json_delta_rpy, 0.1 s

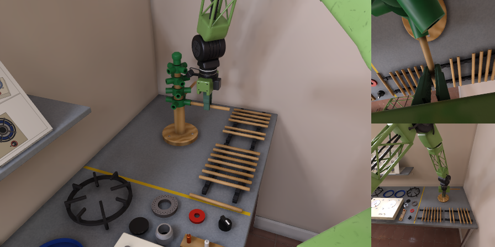R 834 1 148, -1 0 -100, 68 -73 0, 10. Base. Camera 24 465 688, 76 -35 -54, -43 -90 -3

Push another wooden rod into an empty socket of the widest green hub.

{"arm": {"position": {"x": 1.8, "y": 2.2, "z": 0.0}, "rotation": {"roll": 0.0, "pitch": 0.0, "yaw": -0.2}, "grip": 0.00}}
